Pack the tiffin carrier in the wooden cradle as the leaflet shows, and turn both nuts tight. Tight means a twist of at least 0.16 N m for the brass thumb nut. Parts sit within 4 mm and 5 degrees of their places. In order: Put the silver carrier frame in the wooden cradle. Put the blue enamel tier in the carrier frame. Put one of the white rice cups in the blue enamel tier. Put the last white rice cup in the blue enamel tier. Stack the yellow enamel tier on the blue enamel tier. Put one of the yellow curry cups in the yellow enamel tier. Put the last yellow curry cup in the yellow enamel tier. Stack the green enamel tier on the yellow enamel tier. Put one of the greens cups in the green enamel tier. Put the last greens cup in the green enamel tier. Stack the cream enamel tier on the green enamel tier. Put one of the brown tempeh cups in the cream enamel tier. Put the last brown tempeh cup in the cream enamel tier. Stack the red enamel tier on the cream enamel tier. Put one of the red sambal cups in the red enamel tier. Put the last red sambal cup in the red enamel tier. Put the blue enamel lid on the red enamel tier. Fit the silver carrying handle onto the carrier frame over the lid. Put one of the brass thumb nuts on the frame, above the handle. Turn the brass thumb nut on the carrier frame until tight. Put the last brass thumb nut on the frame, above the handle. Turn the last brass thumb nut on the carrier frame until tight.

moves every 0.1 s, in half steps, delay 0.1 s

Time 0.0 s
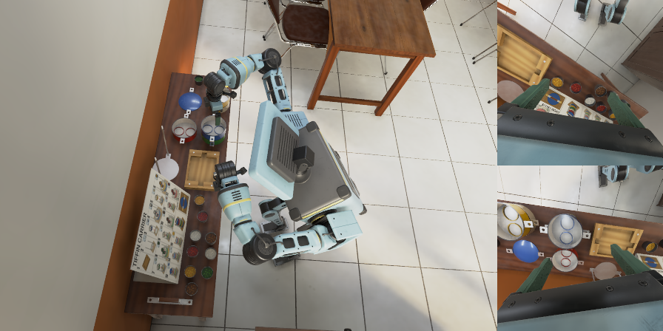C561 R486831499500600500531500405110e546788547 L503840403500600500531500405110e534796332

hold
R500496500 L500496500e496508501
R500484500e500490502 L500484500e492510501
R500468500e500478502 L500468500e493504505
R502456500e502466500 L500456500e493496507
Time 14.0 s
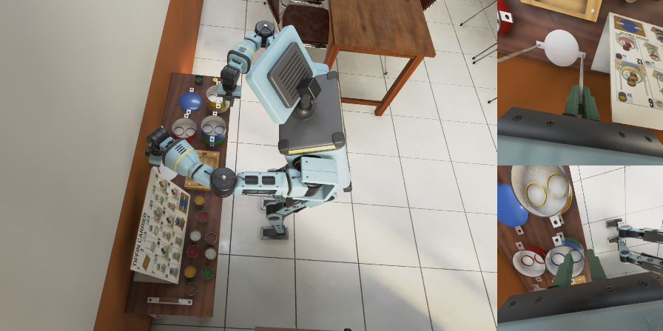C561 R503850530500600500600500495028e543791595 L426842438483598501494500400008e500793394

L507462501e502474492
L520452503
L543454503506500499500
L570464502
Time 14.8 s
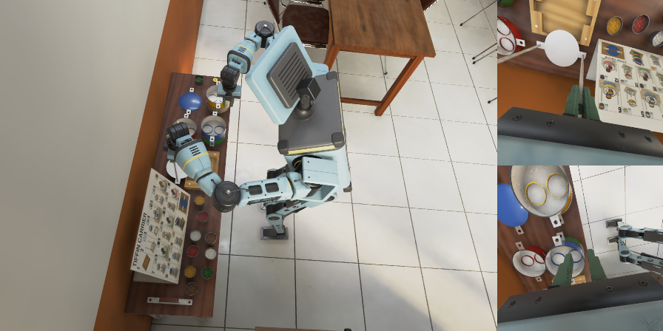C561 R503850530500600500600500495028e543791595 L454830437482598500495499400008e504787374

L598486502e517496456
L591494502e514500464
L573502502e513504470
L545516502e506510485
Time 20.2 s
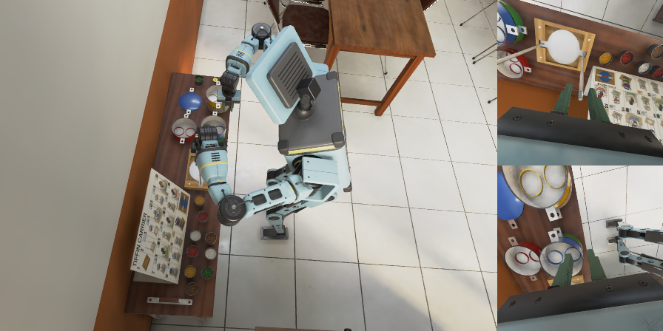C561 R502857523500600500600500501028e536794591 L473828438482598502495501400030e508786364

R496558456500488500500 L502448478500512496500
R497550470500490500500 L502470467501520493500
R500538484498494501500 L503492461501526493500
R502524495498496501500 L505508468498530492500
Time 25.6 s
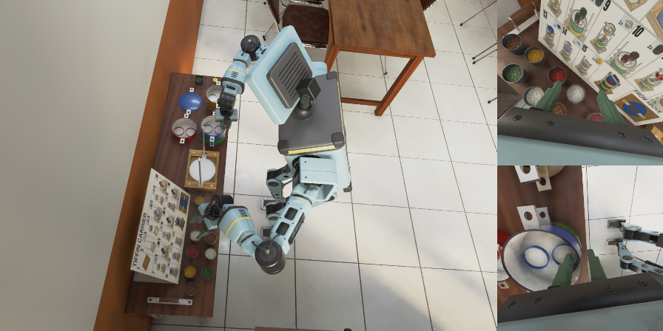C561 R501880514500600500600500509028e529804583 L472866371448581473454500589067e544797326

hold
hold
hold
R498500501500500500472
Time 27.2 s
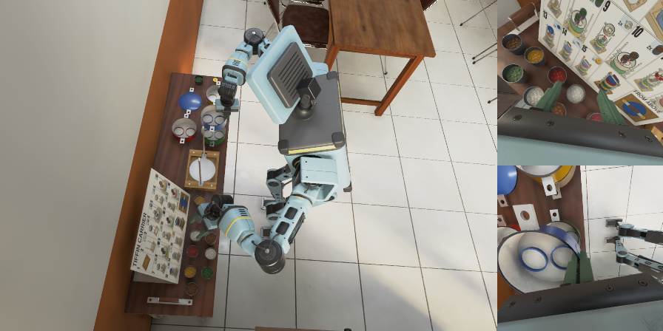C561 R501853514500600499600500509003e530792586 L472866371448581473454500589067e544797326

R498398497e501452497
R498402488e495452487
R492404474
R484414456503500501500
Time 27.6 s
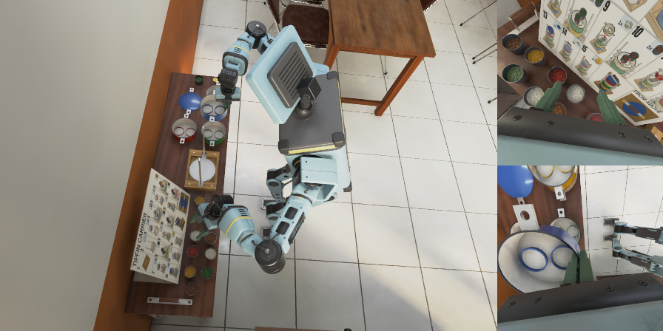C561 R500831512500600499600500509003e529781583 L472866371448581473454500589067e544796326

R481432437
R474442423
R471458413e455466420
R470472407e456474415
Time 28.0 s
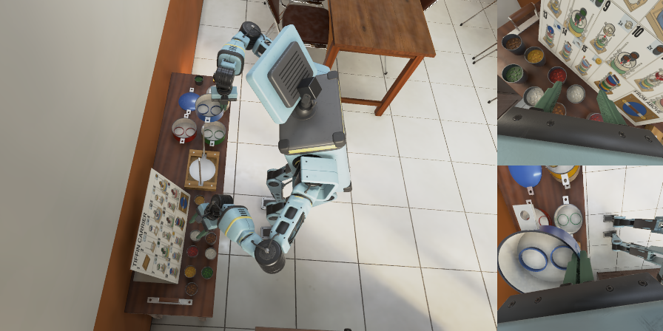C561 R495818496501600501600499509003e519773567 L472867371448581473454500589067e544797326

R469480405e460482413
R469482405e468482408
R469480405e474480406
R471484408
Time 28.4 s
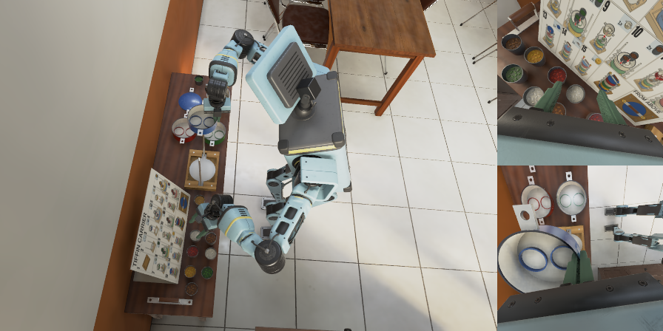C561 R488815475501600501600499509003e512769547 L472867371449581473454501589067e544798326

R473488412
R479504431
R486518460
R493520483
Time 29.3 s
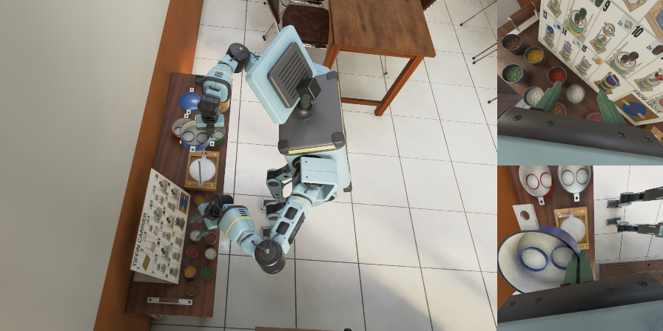C561 R483816459500600500600500509003e509770531 L472866371448581473454500589067e544797326

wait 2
R519512496498498501500
R535530494e499504510
R530548497
R515556498
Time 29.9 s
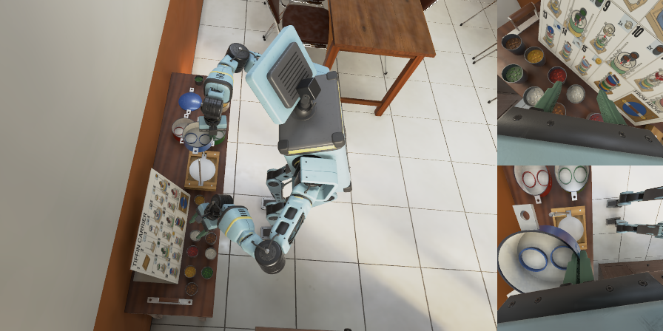C561 R489822459500600500599500510003e508772533 L472867371448581473454500589067e544797326

R504552500
R500538500
R500528500
R500522500
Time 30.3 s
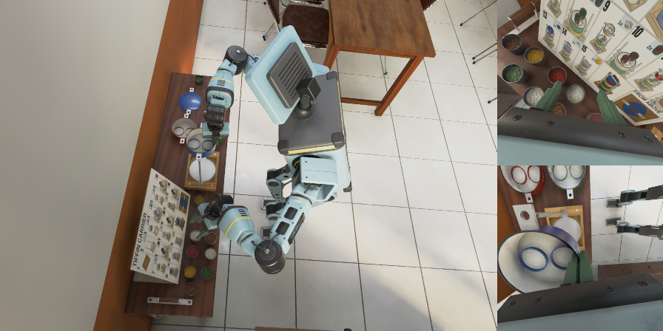C561 R489831458500600500599500510003e507777533 L472866371448581473454500589067e544797326

R500514500
hold
hold
hold
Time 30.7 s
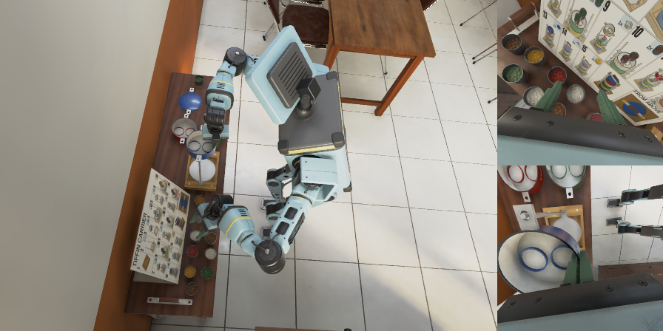C561 R489834458500600500599500510003e507778534 L472866371448581473454500589067e544797326

hold
R500524500
R500554500
R500578500e495538503
R497588499e496538500
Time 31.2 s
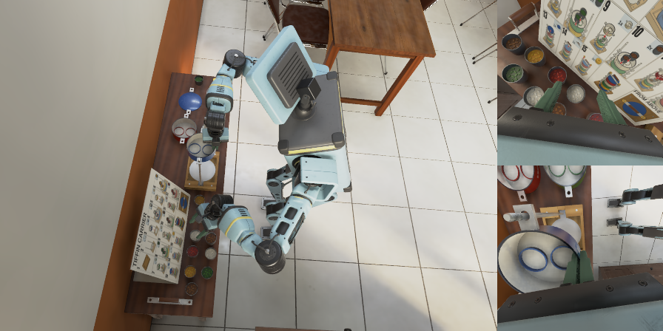C561 R489847458500600500599500510003e506784533 L472866371448581473454500589067e544797326

R499596498e496546498
R500596500e496552493
R500596500e498552492
R500594500e500552496
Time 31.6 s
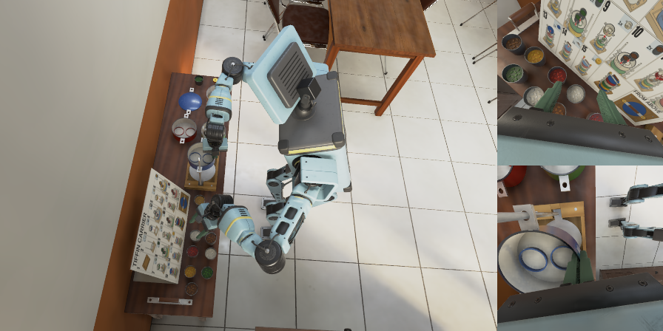C561 R489868458500600500599500510003e505795532 L472867371448581473454500589067e544797326

R499584498e501548490
R499574498498500501500e502542492
R500556500e503530494
R498538501
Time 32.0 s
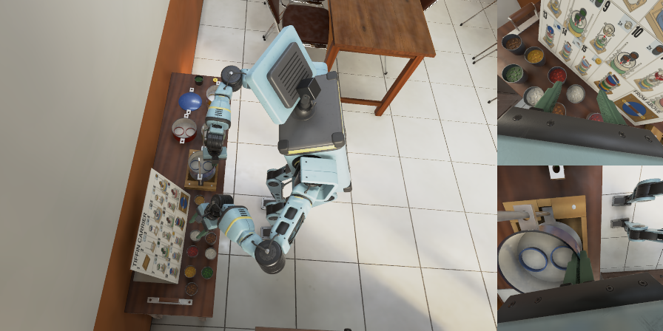C561 R489883458500600499599500510003e506804530 L472866371448581473454500589067e544797326

R499518498
hold
hold
hold
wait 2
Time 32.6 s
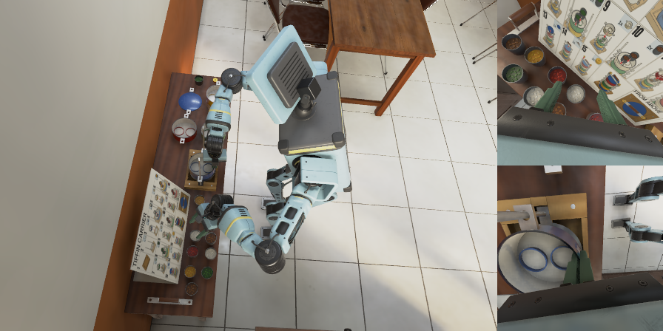C561 R489884458500600499599500511003e506805530 L472866371448581473454500589067e544797326

R498498501
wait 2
R500498500501500502500
R502500499
R502510499
R502518499
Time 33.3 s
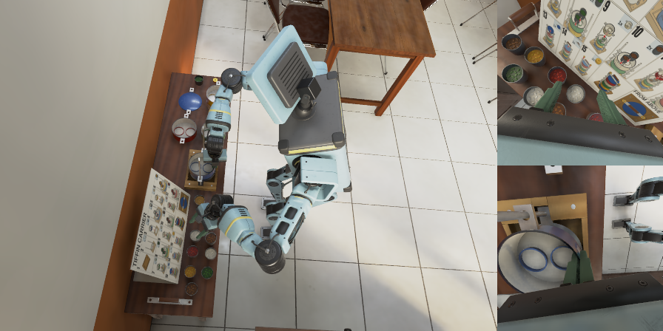C561 R490885458500600500599500511003e506806530 L472866371448581473454500589067e544797326

R500520500
R500518500
R502512499
hold
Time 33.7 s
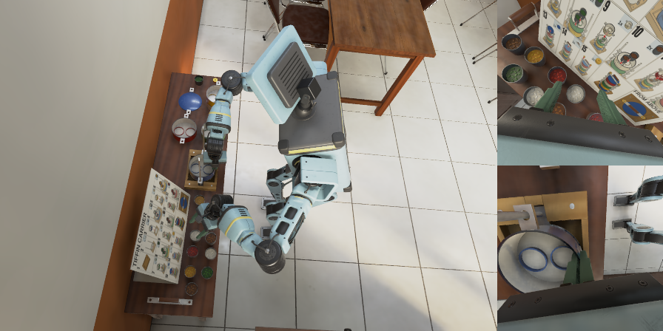C561 R490889458500600500599500511003e506808529 L472866371448581473454500589067e544797326

hold
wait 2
R500502500502500499521
hold
R500502500500500500500
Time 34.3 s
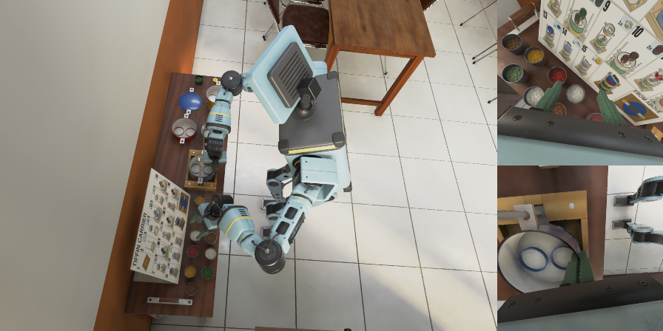C561 R490889458500600501599500511024e506808529 L472867371448581473454500589067e544797326

hold
hold
hold
R498480501 L500510500
R498448501 L499528498
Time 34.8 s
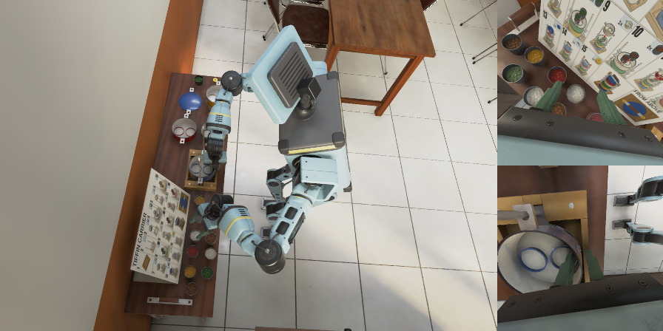C561 R490888458500600500599500511024e506808529 L472867371448581473454500589067e544797326

R507432501 L499546498
R521438500e495458507 L500558500
R535452513 L502556499
R551464538500502500500 L502542499
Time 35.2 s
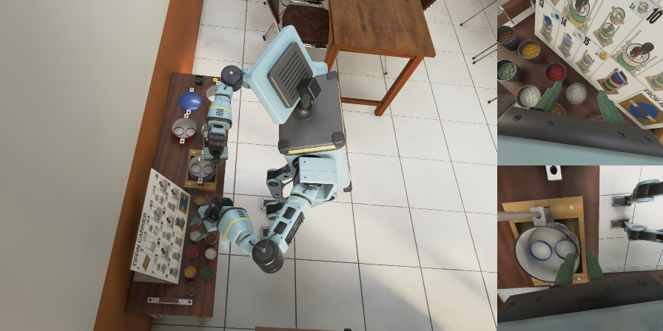C561 R494875459500600500599500511024e505799533 L472879371448581473454500589067e541802328

R548470565 L500522500
R529476587500502500500 L501508502
R511478600502502499504e524478599
R506480604e531476595
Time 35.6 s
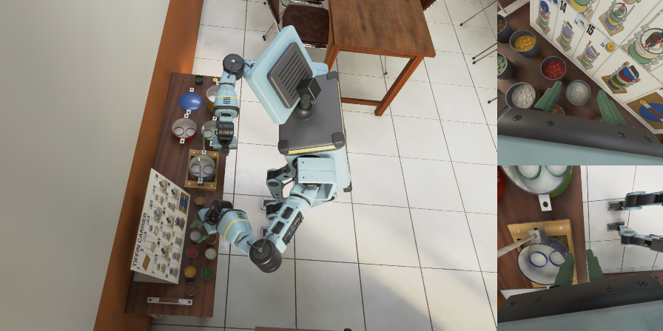C561 R501869477500600500600500509024e509795551 L472882371448581473454500589067e541803329

R505480603e539478597
R505480603500502500500e547482595
R505480603e554484591
R505480603502502499500
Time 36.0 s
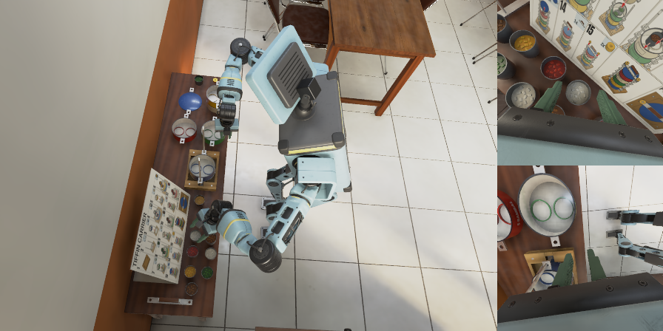C561 R502865496499600500600501508028e519790572 L472882371448581473454500589067e541803328

R504478601502502499500
R504480601499502498500
R505478603
R505478603500502500500e584492567
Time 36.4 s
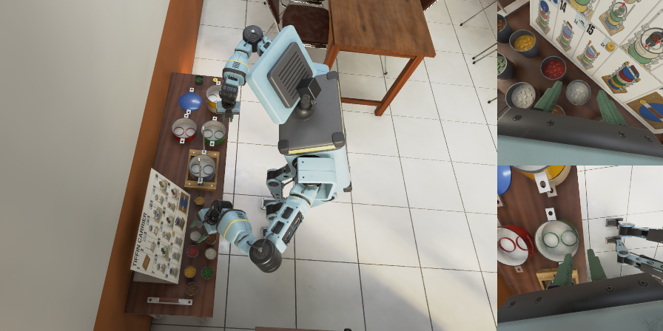C561 R503860519500600500600500507028e536789590 L472882371448581473454500589067e541803328

R506480600e584492558
R504480601502502499500
R504480601502502499500
R503476602
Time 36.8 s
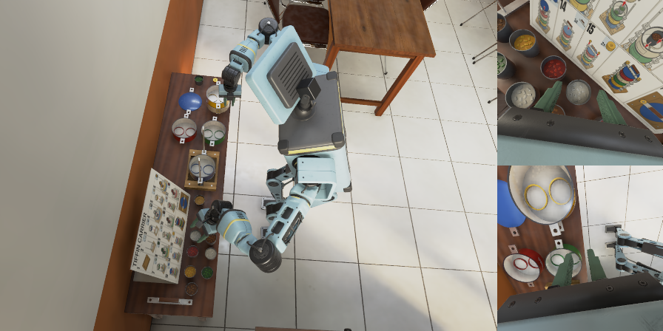C561 R504855541500600500600500505028e554789602 L472882371448581473454500589067e541803328

R506482600500502500500
R505490594
R503502574502502499500
R501516546502502499500
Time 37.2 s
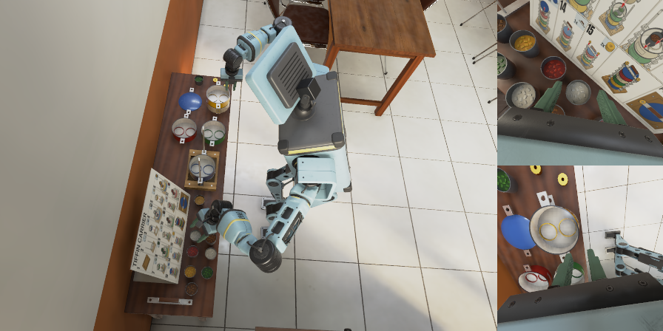C561 R505852562500600499600500504028e569792607 L472881371448581473454500589067e541803328

R500520521
hold
hold
R500500500
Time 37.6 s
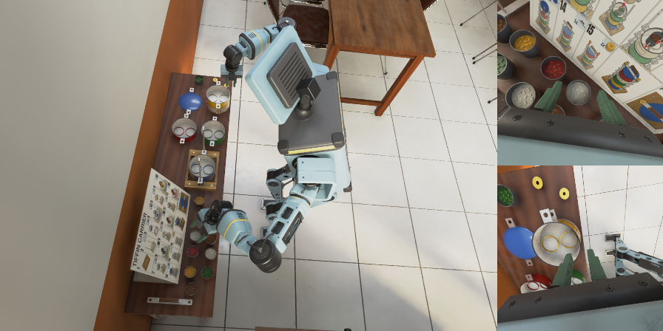C561 R506855567500600500600500504028e570792607 L472882371448581473454500589067e541803328

hold
L497510499
L494528497499498503500
L494540497
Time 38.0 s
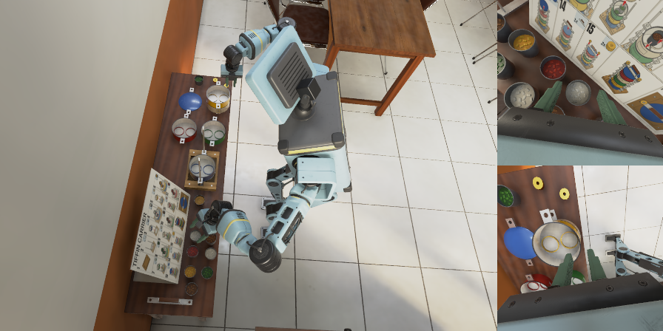C561 R506855567500600500600500504028e571792607 L471885370448581472453500588067e540804329

L497540499
L500526500
hold
L500502500
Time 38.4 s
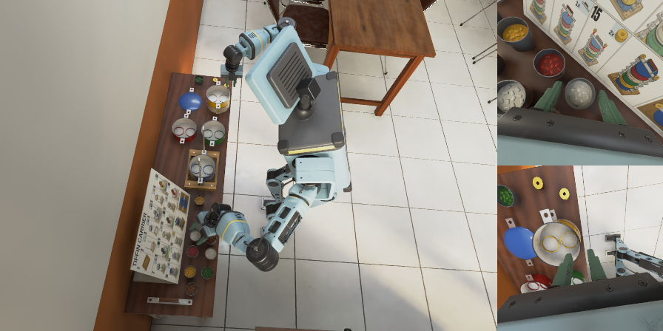C561 R506855567500600500600500504028e571792607 L471890370448581472453500588067e539807330

hold
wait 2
L500500500500502500479
hold
L500500500500500500500
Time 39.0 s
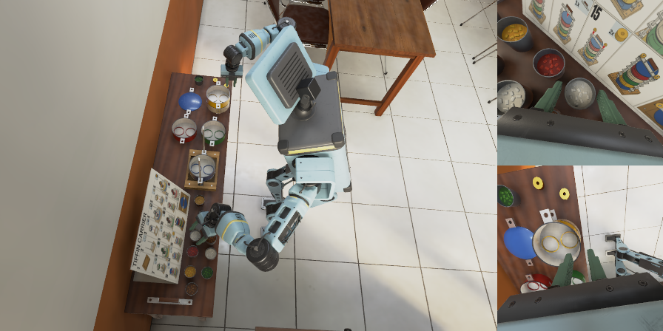C561 R506855567500600500600500504028e570792607 L471890370447581473454500589052e539807330

hold
L500498500
L500486500
L499470503e502482496
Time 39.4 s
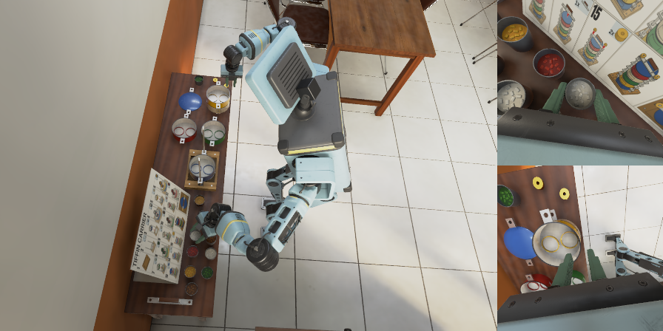C561 R506855567500600500600500504028e570792607 L471889370447581473454500589051e539807330

L502456508
L507450521500502500500
L514450549500506500500
L520454576500512500500
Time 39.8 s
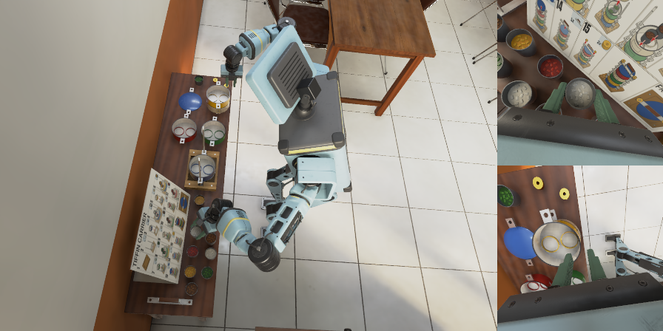C561 R506855567500600500600500504028e570792607 L473878378446580475457500590051e539803330

L525464592500514500500
L528478599499516498500e449498536
L527486600500514500500e442502547
L522488600500514500500e441508554
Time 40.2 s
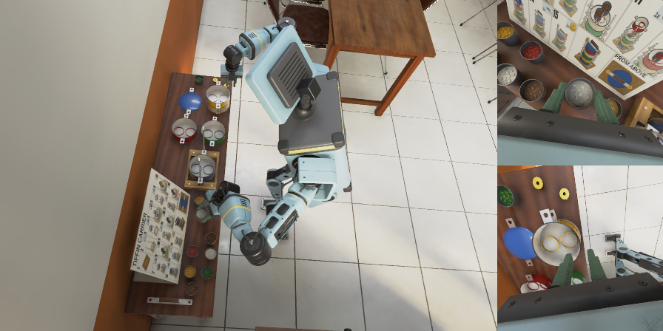C561 R506855567500600500600500504028e570792607 L478873397444580480466500594051e529803337

L521488601500514500500e441508561
L520488604500514500500e438508570
L517486603502514499500
L513488603500514500500
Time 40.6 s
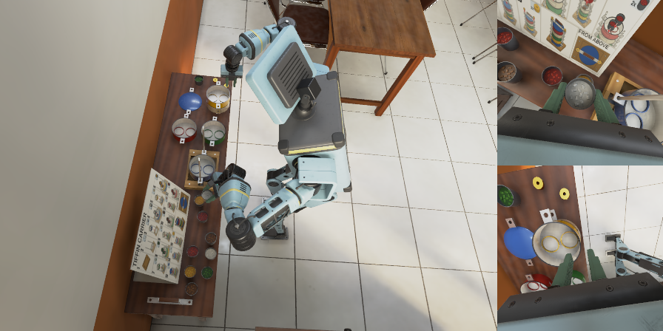C561 R506855567500600500600500504028e570792607 L483870422442581487477500597051e516805352

L508488603500514500500
L505488603500514500500
L499488604500514500500
L491488602500516500500e468496585
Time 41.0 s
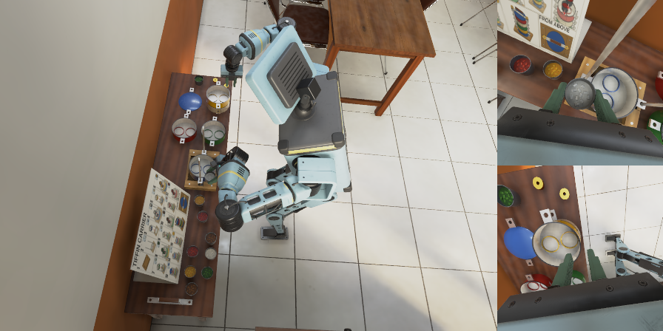C561 R506855567500600500600500504028e570792607 L484868442441581492486500599051e506807371

L470492593502516499500e476490571
L447498576503516501500
L430510547501516502500
L423520518500516500500
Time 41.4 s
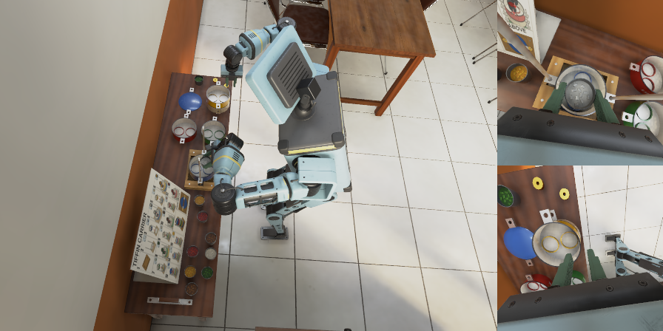C561 R506855567500600500600500504028e570792607 L474868458441581499498500600051e502805383

L442528503500512500500
L470530496501506502500
R500500500 L489520497
L496506498500502500500
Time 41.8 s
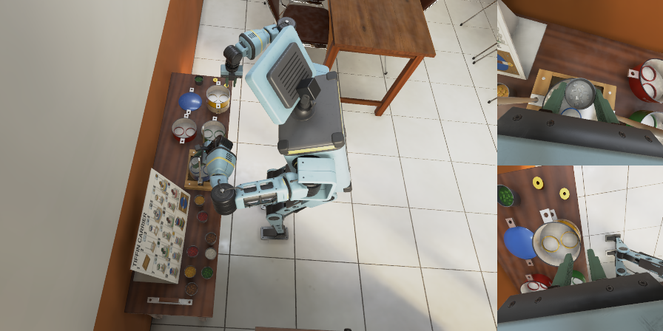C561 R506855567500600500600500504028e570792607 L466873459441580502504500600051e503808383

hold
hold
hold
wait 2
L500518500
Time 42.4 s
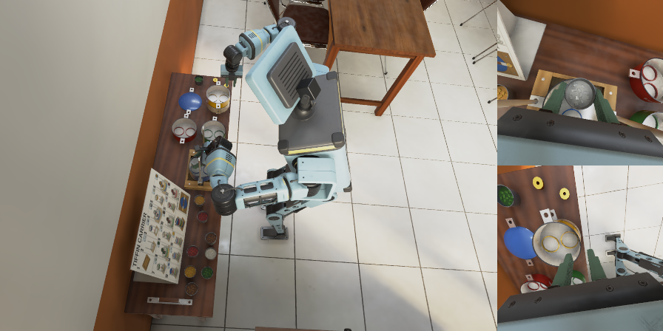C561 R506855567500600500600500504028e570792607 L466873459441581503504500600051e503807382

L500536500
L500542500
L499538498
L500532500
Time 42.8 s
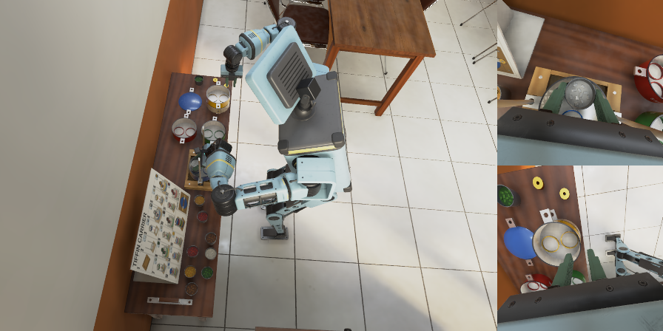C561 R506855567500600500600500504028e570792607 L466880459441581502504500600051e503812383

L500524500
L500520500
L500518500
hold
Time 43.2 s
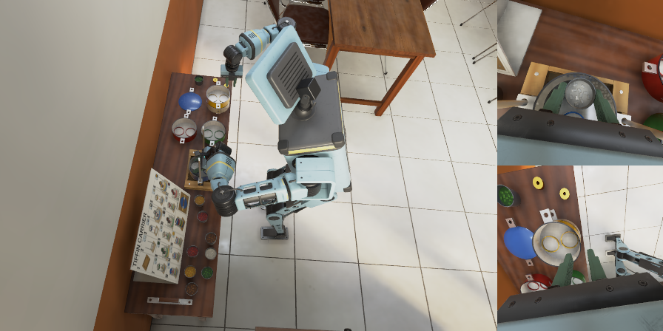C561 R506855567500600500600500504028e570792607 L466886459441581503504500600051e504815384

L502506499
hold
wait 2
L502506499499500498510
L502506499499500498507
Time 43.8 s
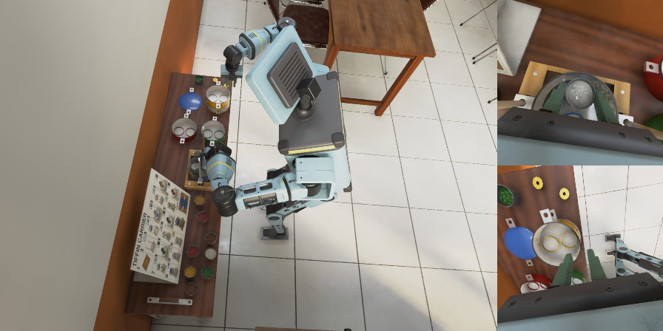C561 R506855567500600500600500504028e570792607 L466886458441581502504500600060e504815384

hold
hold
L500484500
L498456501
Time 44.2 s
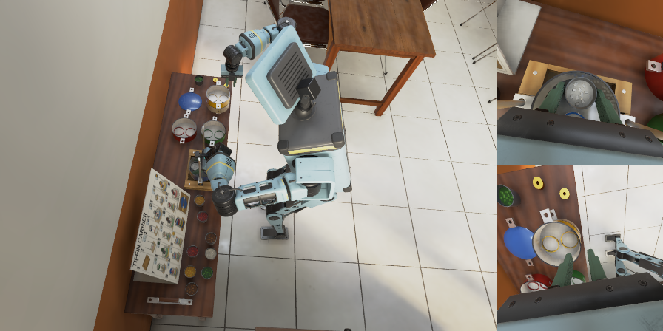C561 R506855567500600500600500504028e570792607 L466885458441581502504500600058e504815384

L507442501500498500500
L525446500502496499500e494466494
L551460492500490496500
L579472481501484493500
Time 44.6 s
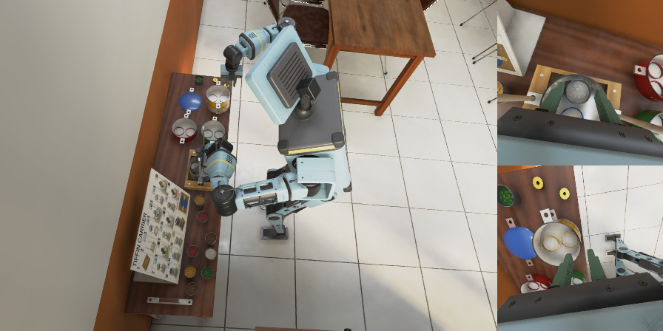C561 R506855567500600500600500504028e570792607 L472874458442582500501500600058e503808383

L583486460501480490500
L563496429500478488500
L540502404500476488510
L521506391501476490500
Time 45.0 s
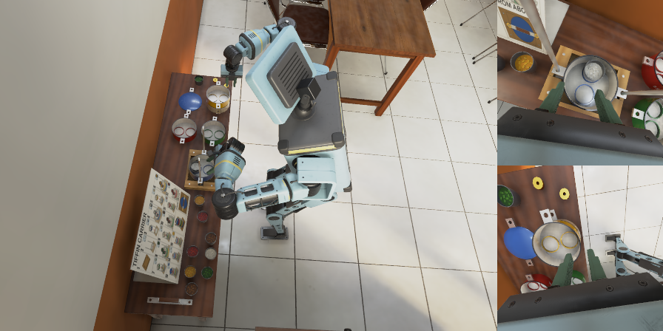C561 R506855567500600500600500504028e570792607 L485872447448585494487500599058e506809372

L510506388501478490500
L506506389501480490500
L505506391501482490500e554482409
L504506390502482492500e563480412
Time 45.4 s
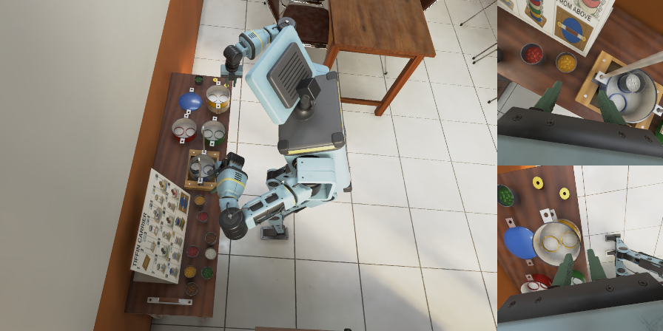C561 R506855567500600500600500504028e570792607 L487873423456589487472500596068e516806351

L505506391502482492500e566482419
L505506391502480492500
L503504392502480492500
L503504392505482493500
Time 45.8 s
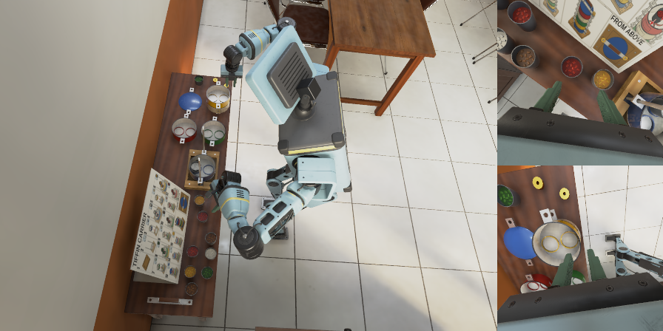C561 R506855567500600500600500504028e570792607 L488875396465592483457500590068e532803334

L505504391505482493500
L505506391503482494500
L503506392503482494500
L505506391505482493500
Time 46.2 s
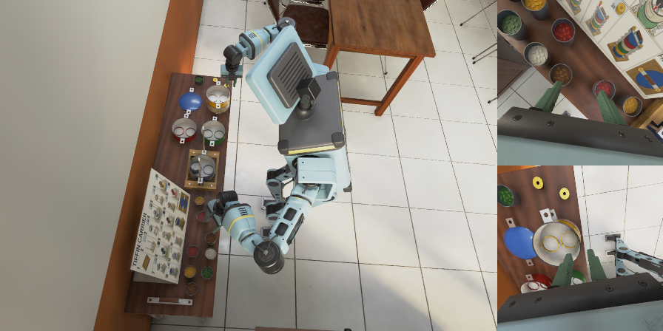C561 R506855567500600500600500504028e570792607 L489876375471594482446500584068e550801324

L505508399505480493500
L504512410505480493500
L503518432503484494500
L502528460502490496500
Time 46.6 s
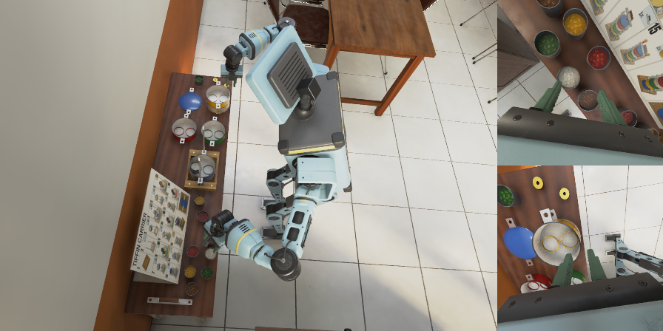C561 R506855567500600500600500504028e570792607 L489878354479596482435500576068e560799320

L501526481502494499500
L501512493
hold
hold
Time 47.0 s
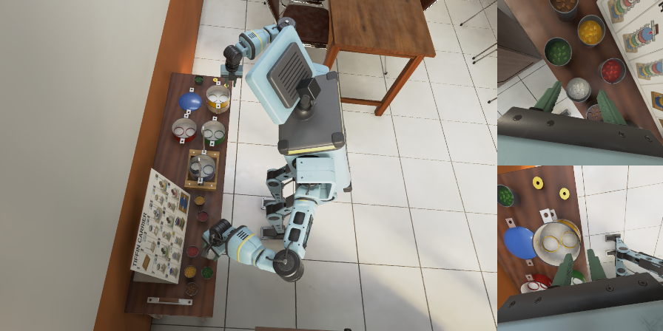C561 R506855567500600500600500504028e570792607 L489882350481597482432500573068e560800320

hold
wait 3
L500520500
L500538500499500498500e482502505
L500540500
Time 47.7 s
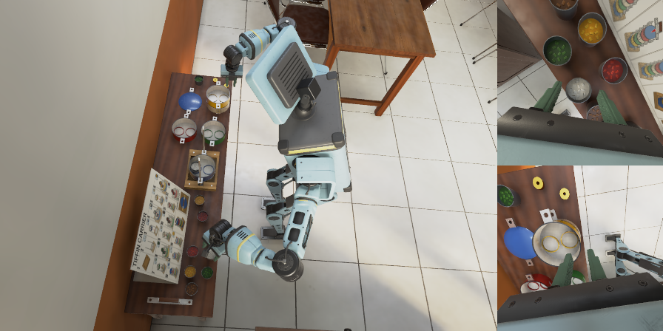C561 R506855567500600500600500504028e570792607 L489887350481597482432501573068e559801320

L499530498500502500500
L502520499
hold
hold
